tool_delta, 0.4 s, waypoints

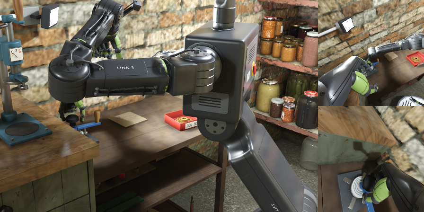R -344 641 1469, 1 100 1, -99 0 11, 38, tips 15 10 124, 15 83 125, 6 43 70, -10 40 61, -22 40 56. L -142 347 1269, 25 95 21, 61 1 -79, 25, tips 15 -19 124, 15 -75 125, 6 -44 74, -10 -40 66, -21 -39 60. Base. Camera 750, 0 37 93, 100 -1 0

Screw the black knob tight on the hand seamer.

R498501499499501426499t500501500i500500500m500501504r500500504l500500502 L500500500500500500501t500500500i500500500m499500500r500500500l500500500 B500500500
